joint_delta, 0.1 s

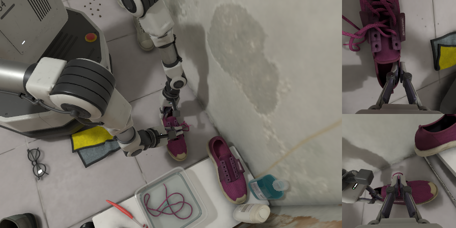R joints 101 -6 96 137 -54 28, 627 -73 152, 57 61 -54, 53 -78 -33, 3. L joints 97 -20 75 52 -30 -88, 541 6 66, -10 -34 -93, -85 -46 25, 3. Torso joints 30. Camera 648 -360 947, -8 40 -91, 95 32 5

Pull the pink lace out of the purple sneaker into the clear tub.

R500500500500500500502 L493502498511500488497
